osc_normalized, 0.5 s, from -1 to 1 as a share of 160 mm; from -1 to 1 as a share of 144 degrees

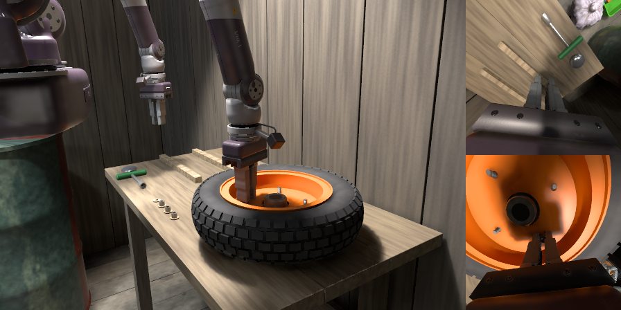R 436 -65 95, 0 0 -100, -88 -48 0, 12. L 359 452 187, 0 0 -100, -67 74 0, 13. Base. Camera 142 -721 380, 36 89 -27, 92 -39 -4

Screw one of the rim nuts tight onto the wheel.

[0.000, 0.000, 0.000, -0.002, 0.001, -0.398, 0.85, 0.000, 0.000, 0.000, 0.000, 0.000, 0.000, 0.71, 0.000, 0.000, 0.000]
